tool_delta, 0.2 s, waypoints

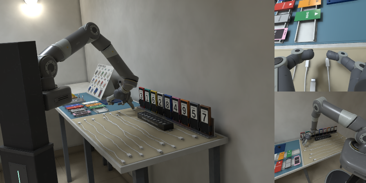R -186 478 2015, -45 66 60, 88 21 43, 28, tips 0 -27 158, 30 124 157, 0 25 160, -30 124 157. Base. Camera 537, -1 19 98, 100 7 0

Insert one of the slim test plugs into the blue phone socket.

R498500489501500501500t500500499i500500500m500500500r500497503 B500500500
